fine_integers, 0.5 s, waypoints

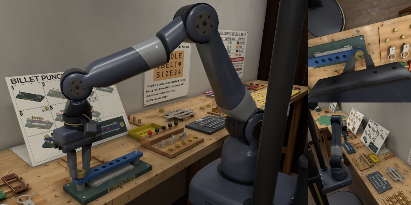R 298 462 71, 0 0 -100, -8 100 0, 29. Base. Camera -239 779 413, 65 -72 -26, -74 -68 3
29785,46237,7078,-1299,31358,25,2863,0,0,0

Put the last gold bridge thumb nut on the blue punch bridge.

29805,46124,8104,-1179,31365,9,3794,-1,-4,-1
